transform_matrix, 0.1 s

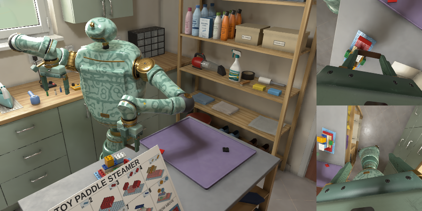R 403 -84 341, 0 0 -100, 0 -100 0, 110. L 434 307 132, -1 -1 -100, 27 96 -2, 63. Base. Camera 1313 772 838, -83 -31 -45, -35 94 -1
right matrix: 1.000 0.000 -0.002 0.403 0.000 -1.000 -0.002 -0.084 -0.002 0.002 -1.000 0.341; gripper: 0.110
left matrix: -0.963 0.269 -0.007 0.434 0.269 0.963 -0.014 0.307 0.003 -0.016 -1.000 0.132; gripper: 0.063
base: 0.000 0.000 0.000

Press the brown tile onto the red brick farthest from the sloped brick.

right matrix: 1.000 0.000 -0.003 0.403 0.000 -1.000 -0.001 -0.084 -0.003 0.001 -1.000 0.341
left matrix: -0.918 0.397 -0.002 0.481 0.397 0.918 -0.010 0.263 -0.002 -0.010 -1.000 0.131; gripper: 0.053
